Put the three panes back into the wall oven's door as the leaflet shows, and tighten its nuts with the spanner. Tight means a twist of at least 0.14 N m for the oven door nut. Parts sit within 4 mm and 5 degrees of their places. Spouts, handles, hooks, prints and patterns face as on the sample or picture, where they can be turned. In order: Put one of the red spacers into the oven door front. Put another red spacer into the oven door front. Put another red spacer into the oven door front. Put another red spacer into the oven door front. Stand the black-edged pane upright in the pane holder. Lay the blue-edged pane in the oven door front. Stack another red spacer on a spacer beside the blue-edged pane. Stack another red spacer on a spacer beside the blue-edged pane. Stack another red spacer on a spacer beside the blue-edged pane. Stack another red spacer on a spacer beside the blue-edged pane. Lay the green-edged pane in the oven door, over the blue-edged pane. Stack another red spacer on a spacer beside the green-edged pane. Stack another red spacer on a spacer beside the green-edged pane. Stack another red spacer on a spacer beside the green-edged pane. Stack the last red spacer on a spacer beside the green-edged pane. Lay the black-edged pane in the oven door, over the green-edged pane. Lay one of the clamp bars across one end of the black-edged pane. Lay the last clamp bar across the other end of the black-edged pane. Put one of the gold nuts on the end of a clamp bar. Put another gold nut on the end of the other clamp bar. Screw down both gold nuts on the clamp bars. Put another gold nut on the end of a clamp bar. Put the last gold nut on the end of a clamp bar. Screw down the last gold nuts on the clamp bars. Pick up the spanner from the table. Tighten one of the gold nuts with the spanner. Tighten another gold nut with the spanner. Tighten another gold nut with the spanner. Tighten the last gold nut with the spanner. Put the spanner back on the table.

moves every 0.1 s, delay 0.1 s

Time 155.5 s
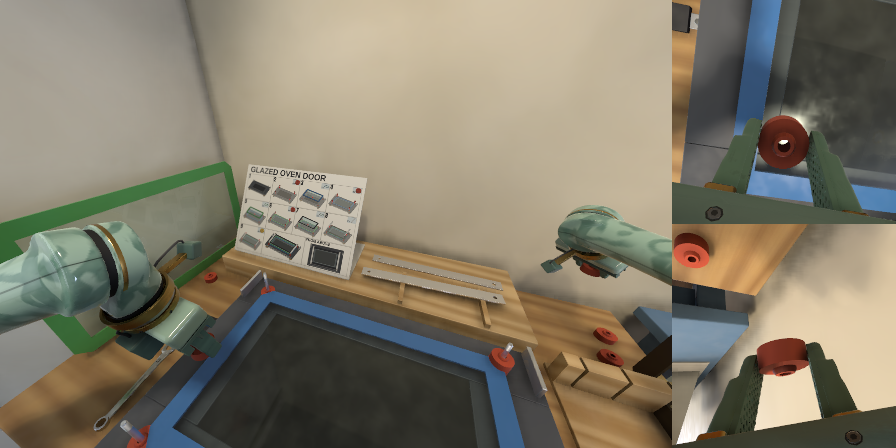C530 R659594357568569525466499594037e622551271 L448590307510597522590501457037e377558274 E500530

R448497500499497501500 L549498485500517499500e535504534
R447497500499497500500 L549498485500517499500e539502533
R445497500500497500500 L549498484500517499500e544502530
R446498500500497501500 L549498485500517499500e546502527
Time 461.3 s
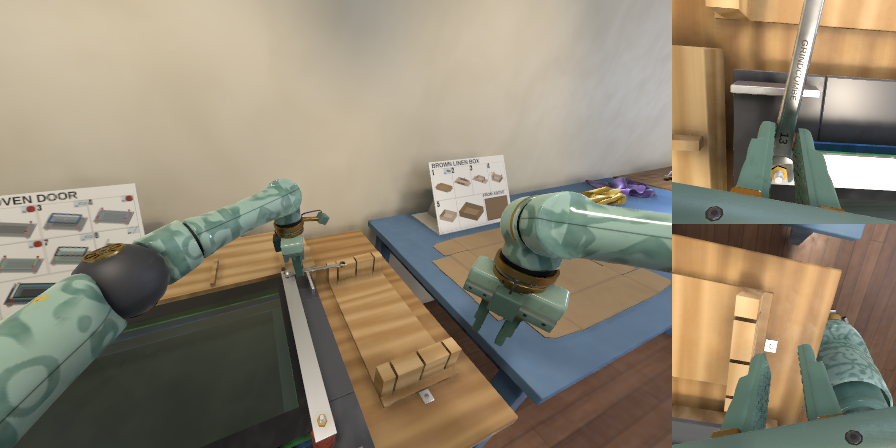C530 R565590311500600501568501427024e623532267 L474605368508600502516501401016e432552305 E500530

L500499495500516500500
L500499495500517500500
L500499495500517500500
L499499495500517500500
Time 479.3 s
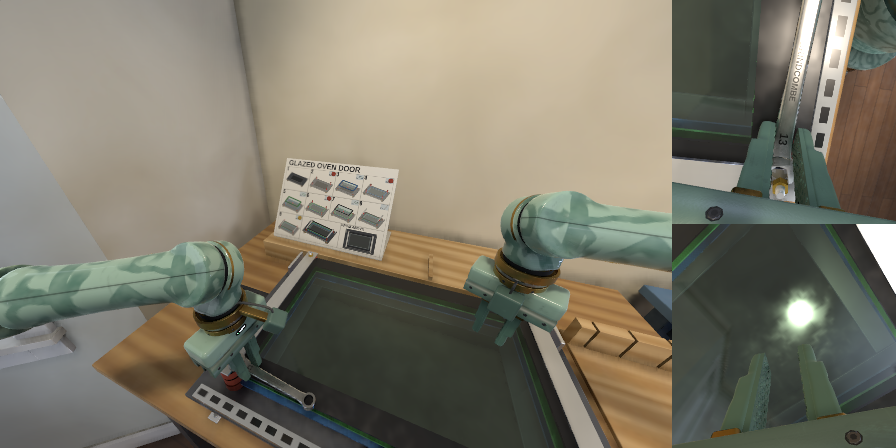C530 R565590311500600501568501427024e623532267 L461605306509600497454501411016e388551287 E500530

hold
L499500499
hold
L499499500
L495499500
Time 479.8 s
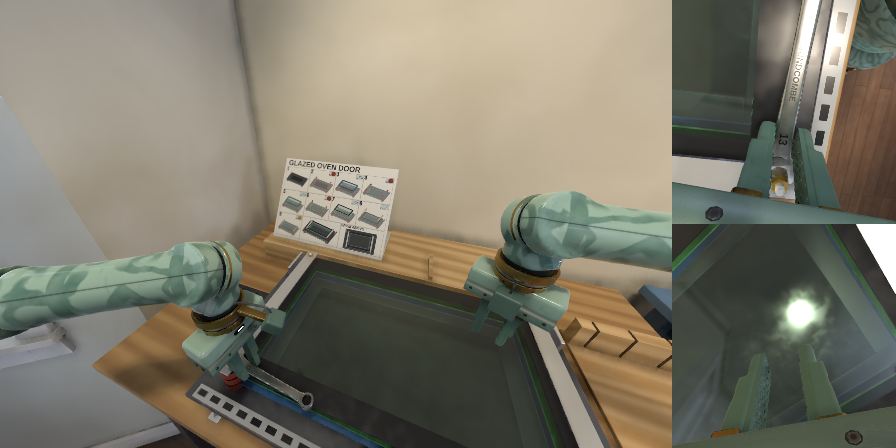C530 R565590311500600501568501427024e623532267 L461605306508600497454501411016e387551286 E500530

L492499500500501500500
L493499499500504500500
L496499498499507500500
L498500497499511500500
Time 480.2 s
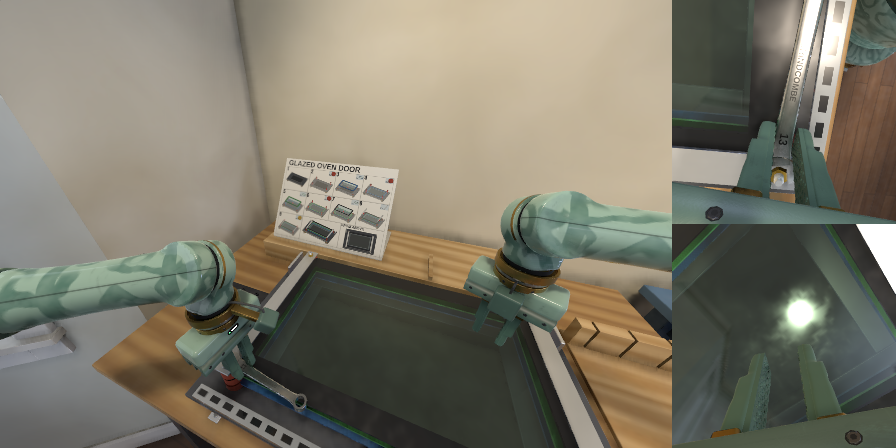C530 R565590311500600501568501427024e623532267 L458605307508600496451501413016e385551285 E500530

L498500496500514500500
L498499495501516500500
L497499495500517500500
L497499495500517500500
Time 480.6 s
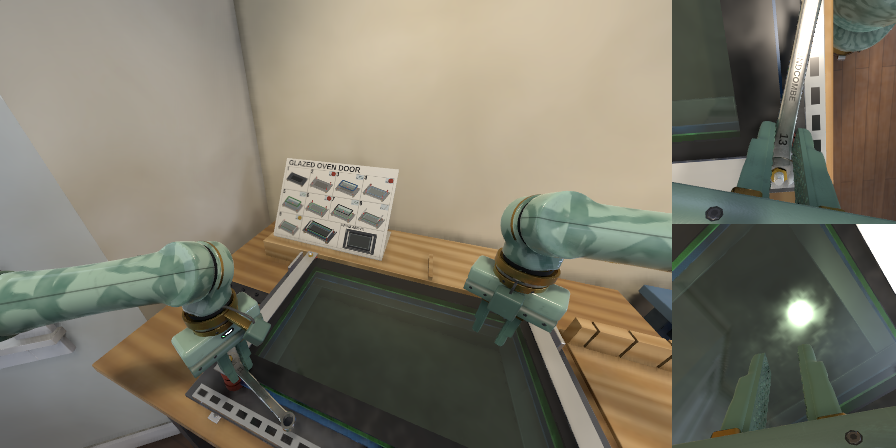C530 R565590311500600501568501427024e623532267 L457605305507600494435500424016e385552284 E500530

L497499495500517500500
L496499495500518500500
L496499496500518500500
L495499496500518500500
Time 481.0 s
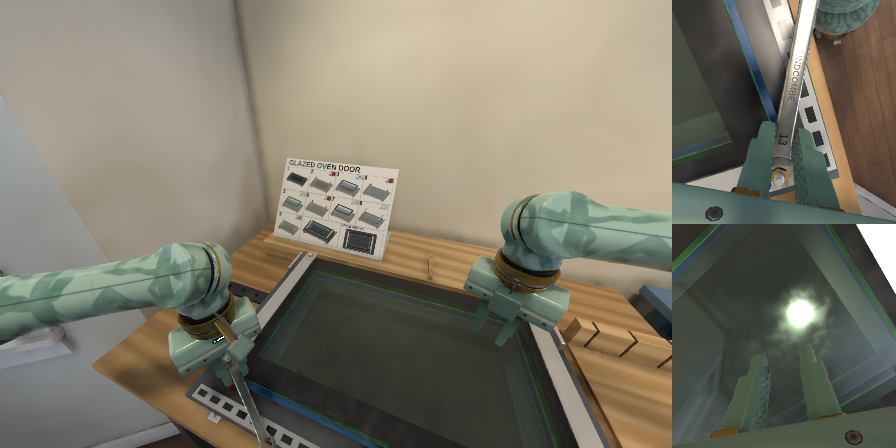C530 R565590311500600501568501427024e623532267 L456605303506600493418501442016e384554283 E500530

L495499496500519500500
L495499497500517500500
L496499497500515501500
L496499498500512501500
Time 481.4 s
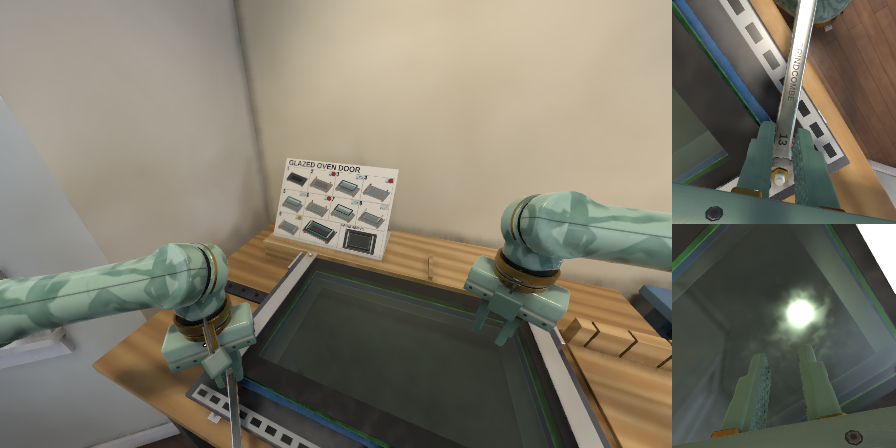C530 R565590311500600501568501427024e623532267 L454605302504600491407501464016e384555283 E500530

L497499498500509500500
L498499499500506500500
hold
hold
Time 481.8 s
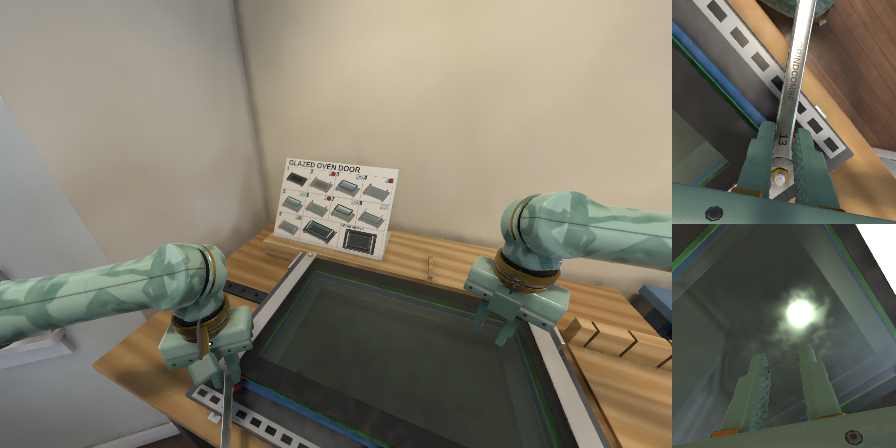C530 R565590311500600501568501427024e623532267 L453605302503600491404501474016e383555282 E500530

L500499499500500501500
L500499500500497501500
L501499500500494500500
L503499499500493500500
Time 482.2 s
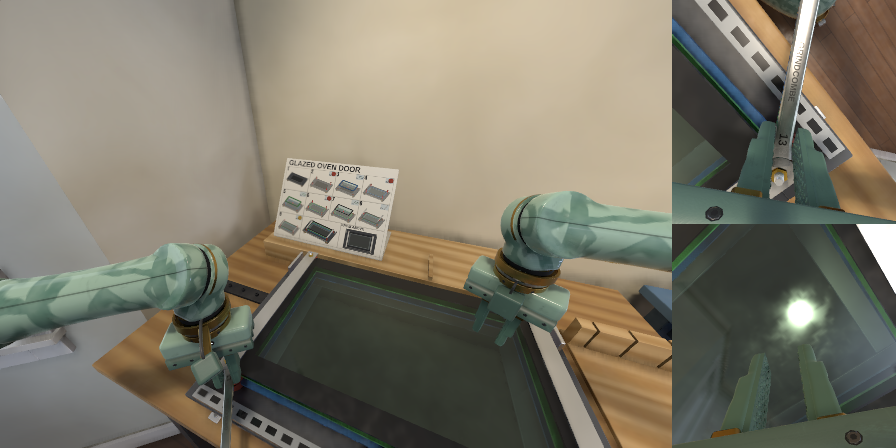C530 R565590311500600501568501427024e623532267 L453605302503600491404500471016e384555283 E500530

L506498494500496500500
L509496489
L507486491
L501477499
